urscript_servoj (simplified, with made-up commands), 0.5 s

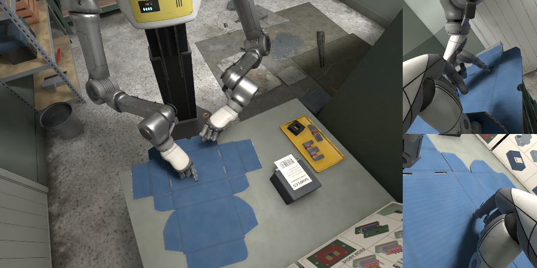R joints 20 15 -40 99 14 -67 17, 593 -45 15, 1 0 -100, 85 53 0, 73, tips 9 -9 133, 17 113 134, 7 47 80, -11 44 71. L joints 6 28 -31 120 46 -53 -20, 504 79 63, 17 -30 -94, -48 81 -34, 31, tips 14 -18 122, 16 -83 124, 7 -47 80, -11 -44 71. Torso joints 878. Base. Camera 896 -21 766, -51 9 -86, 22 97 -3
right: servoj([0.3544, 0.2596, -0.7012, 1.7211, 0.2431, -1.1706, 0.3023])
right: rq_move(76)
right: set_thumb([0.009, -0.009, 0.133])
right: set_index([0.017, 0.113, 0.134])
right: set_middle([0.007, 0.047, 0.080])
right: set_ring([-0.011, 0.044, 0.071])
left: servoj([0.0967, 0.4857, -0.5410, 2.0975, 0.7951, -0.9245, -0.3503])
left: rq_move(179)
left: set_thumb([0.014, -0.018, 0.122])
left: set_index([0.016, -0.083, 0.124])
left: set_middle([0.007, -0.047, 0.080])
left: set_ring([-0.011, -0.044, 0.071])
set_torso([0.878])
set_base([0.000, 0.000, 0.0000])

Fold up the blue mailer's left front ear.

right: servoj([0.3434, 0.2594, -0.7012, 1.7164, 0.2353, -1.1463, 0.3022])
right: rq_move(81)
right: set_thumb([0.010, -0.005, 0.133])
right: set_index([0.017, 0.117, 0.132])
left: servoj([0.1015, 0.3683, -0.6169, 1.9904, 0.6827, -0.8792, -0.3615])
left: rq_move(181)
left: set_thumb([0.015, -0.019, 0.122])
left: set_index([0.017, -0.083, 0.123])
set_base([0.000, 0.000, -0.0004])
